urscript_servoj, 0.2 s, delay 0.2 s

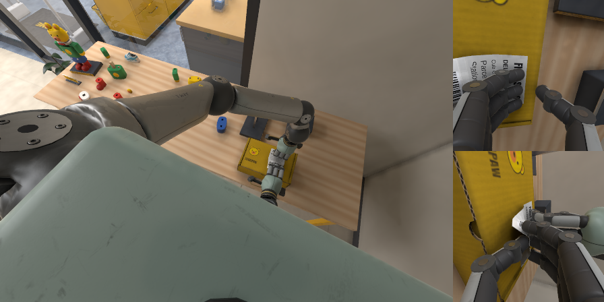R joints 8 21 -87 90 69 -25 25, 440 -37 113, 92 10 -38, 37 4 93, 0, tips 0 -8 144, 23 1 144, 0 6 147, -23 3 145. L joints 62 0 -95 60 -66 -32 -29, 546 -34 99, 20 3 -98, 97 11 20, 16, tips 0 19 145, 23 -14 146, 0 -15 145, -23 -15 145. Torso joints 904. Base. Camera 106 28 848, 38 20 -91, 47 -88 0
servoj([0.1388, 0.3729, -1.5235, 1.5707, 1.2100, -0.4417, 0.4297]) # right
rq_move(255) # right
set_thumb([0.000, -0.008, 0.144]) # right
set_index([0.023, 0.001, 0.144]) # right
set_middle([0.000, 0.006, 0.147]) # right
set_ring([-0.023, 0.003, 0.145]) # right
servoj([1.0889, 0.0049, -1.6531, 1.0425, -1.1460, -0.5521, -0.5068]) # left
rq_move(222) # left
set_thumb([0.000, 0.019, 0.145]) # left
set_index([0.023, -0.014, 0.146]) # left
set_middle([0.000, -0.015, 0.145]) # left
set_ring([-0.023, -0.015, 0.145]) # left
set_torso([0.904])
set_base([0.000, 0.000, 0.0000])

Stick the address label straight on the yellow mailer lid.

servoj([0.1399, 0.3740, -1.5235, 1.5756, 1.2090, -0.4455, 0.4279]) # right
set_thumb([0.000, -0.003, 0.142]) # right
set_index([0.023, 0.000, 0.144]) # right
set_middle([0.000, -0.001, 0.144]) # right
servoj([1.0841, 0.0032, -1.6592, 1.0299, -1.1321, -0.5505, -0.5180]) # left
rq_move(216) # left
set_index([0.023, -0.019, 0.147]) # left
set_middle([0.000, -0.017, 0.147]) # left
set_ring([-0.023, -0.019, 0.148]) # left
set_base([0.000, 0.000, -0.0003])
